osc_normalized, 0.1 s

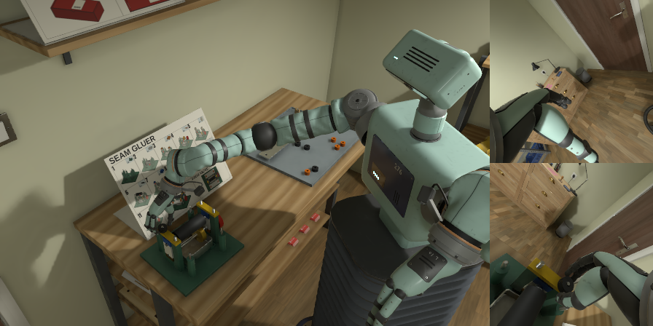R 659 -160 157, -1 -1 -100, 89 46 -1, 30, tips 12 18 104, 20 61 106, 5 60 105. L 318 392 476, 0 0 -100, -94 -34 0, 81, tips 13 10 103, 18 -89 104, 3 -90 105. Base. Camera 608 659 992, -18 -77 -61, -97 23 0

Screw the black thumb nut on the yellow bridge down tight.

[0.004, -0.002, 0.000, 0.000, -0.001, 0.231, 0.53, 0.000, 0.020, 0.000, 0.000, -0.019, 0.000, 0.003, -0.015, 0.000, 0.000, 0.000, 0.000, 0.000, 0.000, 0.000, -1.00, 0.000, 0.000, 0.000, 0.000, 0.000, 0.000, 0.000, 0.000, 0.000, 0.000, 0.000, 0.000]
